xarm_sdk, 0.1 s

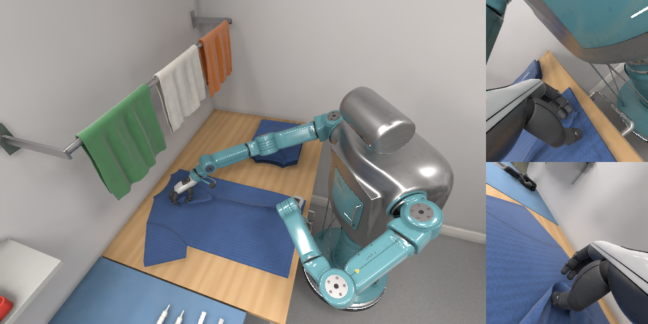R 810 -248 810, 29 5 -96, 94 18 29, 35, tips 15 22 124, 21 72 125, 4 72 126. L 334 -46 803, -4 -6 -100, 57 82 -7, 30, tips 15 -25 125, 21 -70 125, 4 -69 125. Base. Camera 646 521 1730, -13 -71 -69, -97 23 -6
right.set_servo_cartesian([810.2, -247.5, 809.9, 163.1, 0.1, 100.9])
right.set_gripper_position(313)
right.move_thumb(15.1, 21.5, 124.2)
right.move_index(21.1, 71.6, 125.3)
right.move_middle(4.1, 72.2, 125.6)
left.set_servo_cartesian([334.5, -46.4, 803.5, -175.7, 0.1, 145.3])
left.set_gripper_position(261)
left.move_thumb(14.8, -24.9, 124.5)
left.move_index(21.0, -69.8, 125.3)
left.move_middle(3.8, -69.0, 125.2)
base.move(0.0, 0.0, 0.0)

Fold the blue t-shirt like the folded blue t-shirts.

right.set_servo_cartesian([815.7, -238.6, 811.1, 161.1, 0.5, 100.9])
right.move_index(21.5, 71.8, 125.7)
right.move_middle(4.3, 72.4, 124.7)
left.set_servo_cartesian([342.4, -33.4, 803.5, -175.7, 0.0, 145.3])
left.set_gripper_position(265)
left.move_thumb(15.0, -24.6, 124.6)
left.move_index(21.0, -68.8, 125.3)
left.move_middle(3.8, -69.1, 125.2)
base.move(-0.1, -0.1, 0.0)
